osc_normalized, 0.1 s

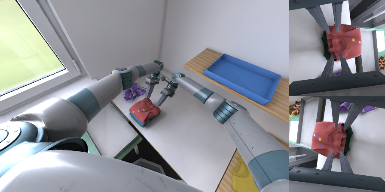R 592 58 895, -37 34 -87, 77 -41 -49, 25. L 645 163 893, -48 12 -87, -77 41 49, 25. Base. Head 18 52. Camera 130 23 1593, 58 19 -79, 31 -95 0

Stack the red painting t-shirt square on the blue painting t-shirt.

[0.042, -0.020, 0.056, -0.043, -0.068, -0.002, 0.61, 0.039, -0.026, 0.063, -0.037, -0.082, 0.000, 0.61, 0.000, 0.000, 0.000, 0.000, 0.000]
